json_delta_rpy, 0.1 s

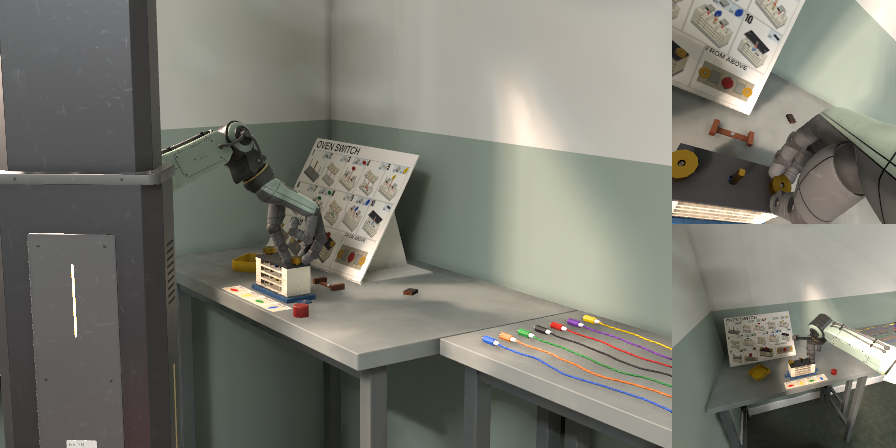R 404 -258 91, 0 -1 -100, 26 -97 1, 15, tips 16 39 148, 33 70 149, 11 75 150, -13 52 67. Base. Camera -1643 -489 545, 98 7 -19, 7 -100 0

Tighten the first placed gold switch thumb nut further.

{"arm": {"grip": 0.01, "thumb": {"thumb_x": -7.6, "thumb_y": -15.1, "thumb_z": 6.1}, "index": {"index_x": 2.1, "index_y": 7.8, "index_z": 3.0}, "middle": {"middle_x": 1.1, "middle_y": 9.0, "middle_z": 4.0}}}
